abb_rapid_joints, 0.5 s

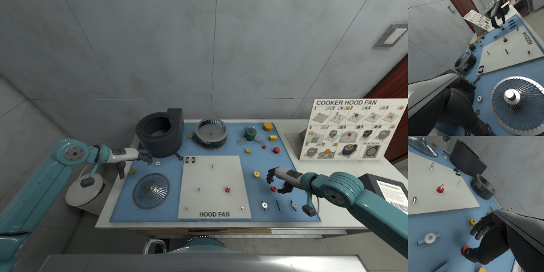R joints -16 57 -7 127 43 -50 7, 347 -293 854, 0 0 -100, 88 47 0, 30, tips 15 24 125, 24 69 125, 6 69 125. L joints 6 42 -3 117 64 -76 -30, 398 273 903, 0 0 -100, -62 78 0, 96, tips 15 12 123, 21 -106 124, 4 -106 125. Torso joints 352. Base. Head 0 49. Camera 131 0 1405, 66 0 -75, 0 -100 0
T_ROB_R: MoveAbsJ [-15.9,56.6,-6.7,126.7,42.9,-49.9,7.1], vmax, fine, tool0;
T_ROB_R: g_MoveTo 30.2;
T_ROB_R: Set_thumb [15.2,23.8,124.8];
T_ROB_R: Set_index [24.0,68.8,125.3];
T_ROB_R: Set_middle [6.5,69.2,125.3];
T_ROB_L: MoveAbsJ [6.2,42.4,-2.8,117.1,63.9,-76.3,-29.6], vmax, fine, tool0;
T_ROB_L: g_MoveTo 96.0;
T_ROB_L: Set_thumb [15.2,12.0,123.1];
T_ROB_L: Set_index [21.2,-105.7,124.2];
T_ROB_L: Set_middle [4.1,-106.2,125.3];
Set_torso [351.6];
Set_base [0.0,0.0,0.0];
Set_head [0.0,48.7];

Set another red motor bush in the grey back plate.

T_ROB_R: MoveAbsJ [-16.7,57.7,-7.2,123.5,45.2,-46.1,3.7], vmax, fine, tool0;
T_ROB_R: g_MoveTo 30.4;
T_ROB_R: Set_thumb [15.1,23.0,124.8];
T_ROB_R: Set_index [23.9,68.5,125.8];
T_ROB_R: Set_middle [6.4,70.2,125.3];
T_ROB_L: MoveAbsJ [6.2,42.4,-2.8,117.1,63.9,-76.3,-29.5], vmax, fine, tool0;
Set_base [-0.2,0.1,0.0];
Set_head [-0.2,48.8];
